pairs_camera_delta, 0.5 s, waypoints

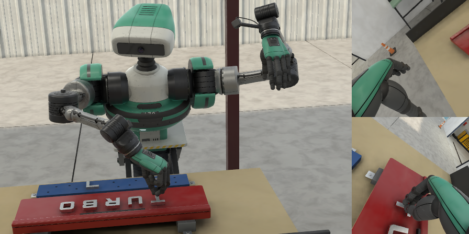R -56 210 1629, 4 95 32, 100 -1 -7, 0, tips 15 41 124, 24 50 125, 6 50 125, -10 40 65, -22 39 59. L 291 -112 1769, 4 94 33, -11 -32 94, 96, tips 15 12 123, 21 -106 124, 4 -106 125, -13 -107 122, -28 -104 102. Base. Camera 811, -4 -95 -32

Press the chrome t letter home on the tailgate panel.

R: position x=+1 y=+15 z=+6 thumb thumb_x=+1 thumb_y=+4 thumb_z=-1 index index_x=-1 index_y=-2 index_z=-1 middle middle_x=+1 middle_y=-1 middle_z=-1 ring ring_x=+0 ring_y=+1 ring_z=-4 little little_x=+1 little_y=+1 little_z=-3 | L: position x=+0 y=+0 z=+0
